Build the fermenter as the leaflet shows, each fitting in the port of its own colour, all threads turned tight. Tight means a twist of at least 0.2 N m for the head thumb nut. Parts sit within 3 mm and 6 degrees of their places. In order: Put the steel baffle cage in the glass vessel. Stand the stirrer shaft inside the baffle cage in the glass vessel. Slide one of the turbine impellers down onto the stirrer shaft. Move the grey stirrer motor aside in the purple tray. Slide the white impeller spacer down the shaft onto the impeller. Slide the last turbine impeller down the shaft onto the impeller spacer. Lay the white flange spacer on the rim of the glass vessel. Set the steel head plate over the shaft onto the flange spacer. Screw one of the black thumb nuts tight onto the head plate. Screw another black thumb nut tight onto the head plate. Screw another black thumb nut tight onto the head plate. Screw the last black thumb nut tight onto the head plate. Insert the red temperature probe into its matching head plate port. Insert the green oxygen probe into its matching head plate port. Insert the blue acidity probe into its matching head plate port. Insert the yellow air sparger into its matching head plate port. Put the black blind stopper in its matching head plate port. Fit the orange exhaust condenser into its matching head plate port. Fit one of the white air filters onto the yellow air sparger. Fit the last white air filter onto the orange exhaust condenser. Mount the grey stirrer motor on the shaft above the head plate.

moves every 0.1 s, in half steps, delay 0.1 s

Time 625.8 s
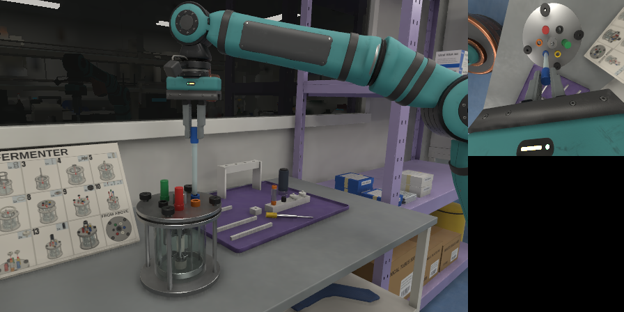C511 R480524426500600500401500515017

R504508500
hold
hold
hold
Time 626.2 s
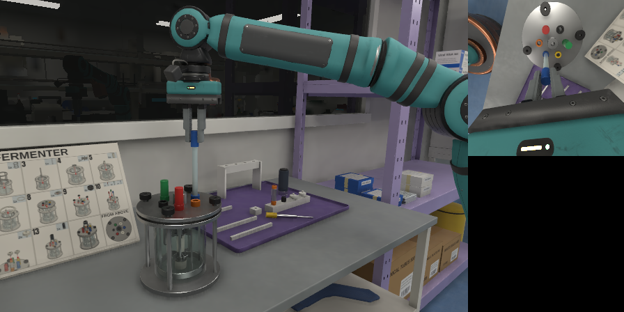C511 R480526426500600500401500515017

hold
R502516500
R502540500
R502562500
R502576500
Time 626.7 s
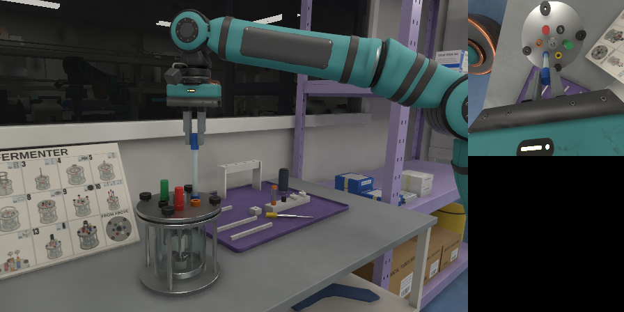C511 R480529426500600500401500515017

R504580500
R504582500
R504580500
R504574500
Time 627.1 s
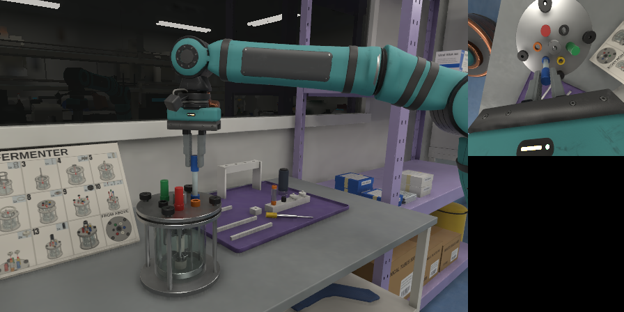C511 R480542426500600500401500515017

R502560500
R502542500
R502522500
hold
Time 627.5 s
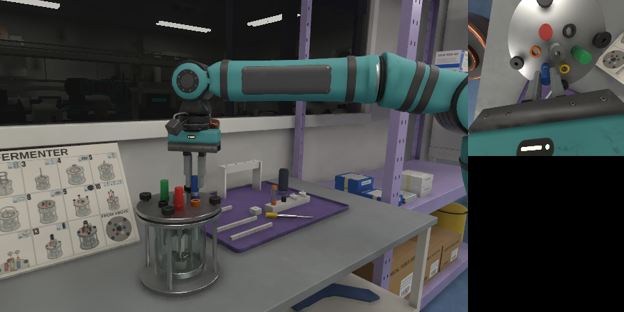C511 R480553426500600500401500515017

hold
R502498500
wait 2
R502498500500500500510
R502498500500500500508
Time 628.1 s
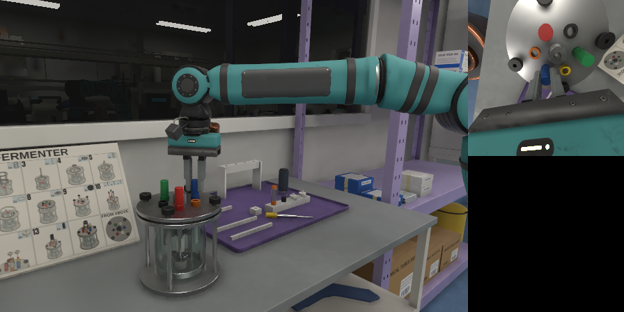C511 R480554426500600500401500515017

hold
hold
R504482498
R504456500
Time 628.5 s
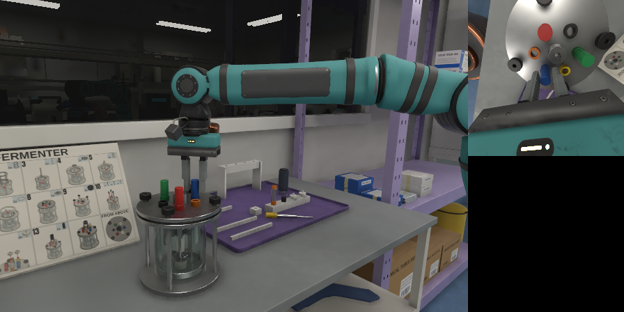C511 R480555426500600500401500515025

R511422509500502500500
R522396527
R539406558504512500500
R562448595510528497500
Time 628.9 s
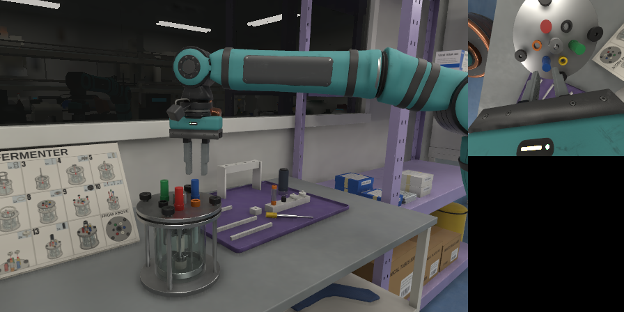C511 R482543428500600500401500516025

R579500622516544495503
R588538633522558493500
R590560633523566491500
R590574631523572487500
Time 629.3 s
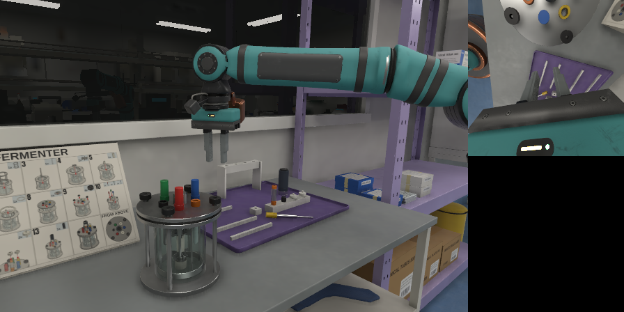C511 R493542447504600508408500540028

R590580629523574485503
R590582627523574481500
R591584625521572479500
R591584625519572477500
